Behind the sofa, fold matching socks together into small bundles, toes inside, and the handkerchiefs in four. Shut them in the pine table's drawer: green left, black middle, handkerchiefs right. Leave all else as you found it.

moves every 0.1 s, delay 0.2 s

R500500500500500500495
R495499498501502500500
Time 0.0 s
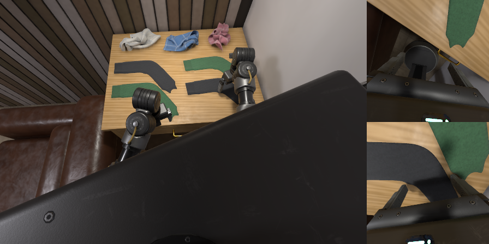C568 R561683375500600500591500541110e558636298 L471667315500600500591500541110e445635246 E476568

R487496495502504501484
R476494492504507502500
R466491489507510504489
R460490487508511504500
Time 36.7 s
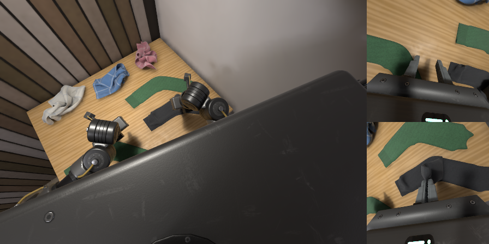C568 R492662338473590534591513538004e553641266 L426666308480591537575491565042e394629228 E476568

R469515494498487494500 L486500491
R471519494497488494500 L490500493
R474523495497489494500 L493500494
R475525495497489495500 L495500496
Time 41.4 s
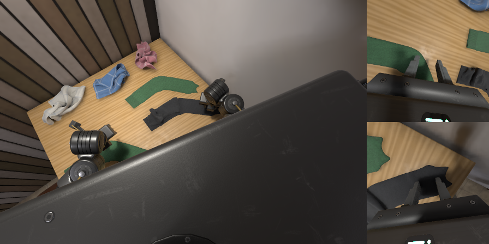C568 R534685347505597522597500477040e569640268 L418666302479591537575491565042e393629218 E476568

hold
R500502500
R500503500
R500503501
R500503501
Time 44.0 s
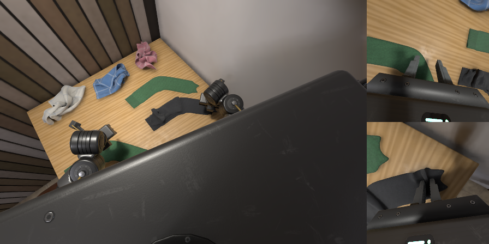C568 R534687347504597522598501478011e570640269 L418666302479591537575491565042e393629218 E476568

R500503500500500500496
hold
R501504500500500500503
hold
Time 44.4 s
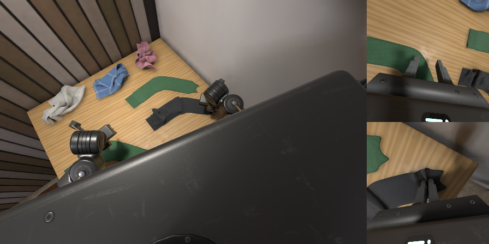C568 R534686348504597522598501478005e570640269 L418666302479591537575491565042e393629219 E476568

R501503500500500499495
hold
R501503500499500500500
hold
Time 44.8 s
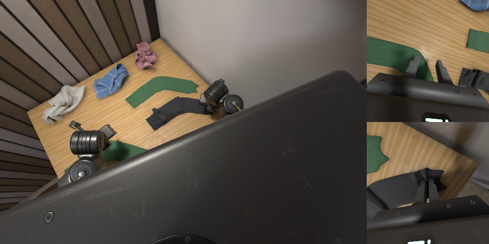C568 R534686348505597523597500478007e571640270 L418666302479591537575491565042e393629219 E476568

hold
hold
R501504500
hold
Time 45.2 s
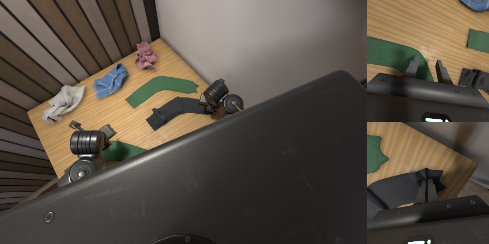C568 R534687348505597522597500478003e570640269 L418666302479591537575491565042e393629219 E476568

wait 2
R498495499501499501500
R495486498503497502500
R489476498505495504500
R484471496507493505500
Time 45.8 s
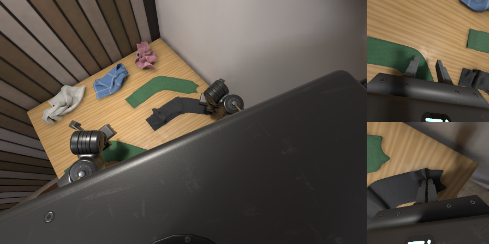C568 R533684347503597524598502479003e569640267 L418666302479591537575491565042e393629218 E476568

R479470495507492505500
R478471495507491505500
R475474495506489506500
R472476494506488506500
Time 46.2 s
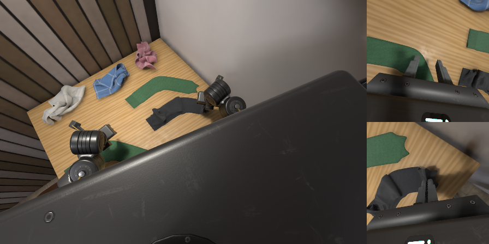C568 R525672345493594532599511491003e564640262 L418666302479591537575491565042e393629218 E476568

R469479493506488505500
R468482493505488503500
R467486493504487502500 L500500500
R466490493503486501500
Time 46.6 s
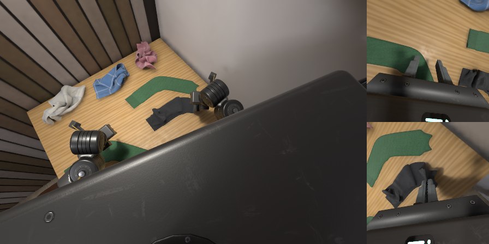C568 R513663343481591538598517509003e556640258 L418666302479591537575491565042e393629219 E476568

R465494492502486500500
R464497491501487499500e490501509
R464501491501487498500e491501514
R464503492500487497500e490500517
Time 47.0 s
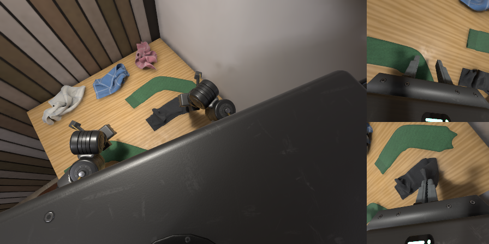C568 R499660339474590536595516527003e553640261 L417666302479591537575491565042e393629218 E476568

R465507492499487495500
R466510492498487494500
R469514493497488494500
R470517493497488495500
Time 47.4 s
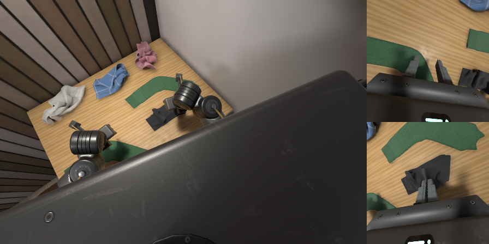C568 R485663336474591531589510544003e550640270 L417666302479591537575491565042e393629218 E476568

R472521493497489495500
R475524494497490495500
R478527495497491496500
R481528495498492497500
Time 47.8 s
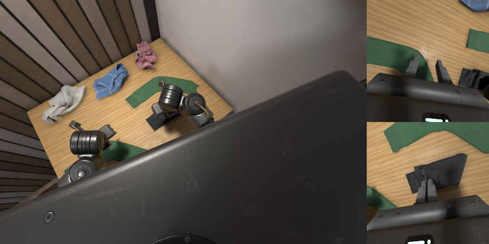C568 R473673333478595523582505558003e545639277 L417666302479591537575491565042e393629218 E476568

R486524496498494498500
R491518498498496499500
R495509499
R498503499
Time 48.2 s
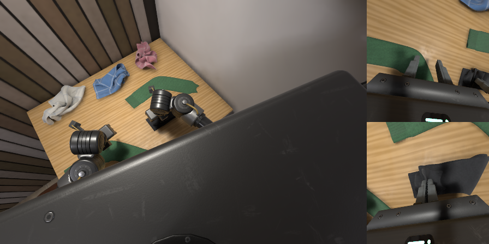C568 R468681332479596519577505563003e543638283 L417666302479591537575491565042e393629218 E476568

hold
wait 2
R500500500500500499510
R500499500500500499521
hold
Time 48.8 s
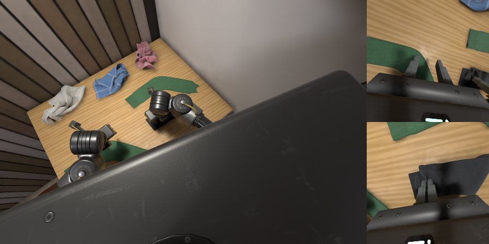C568 R467682332479596518577505563003e543638284 L417666302479591537575491565042e393629218 E476568

R500499500
hold
hold
R500499500
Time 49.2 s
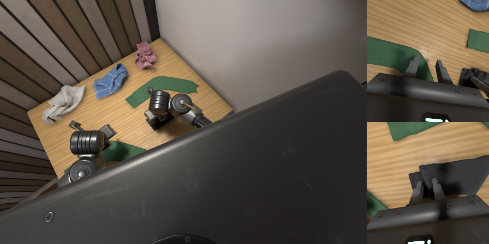C568 R467681332480596518577504563024e543638284 L417666302479591537575491565042e393629218 E476568

hold
hold
hold
R501492500501500501503
R502483500502501502514
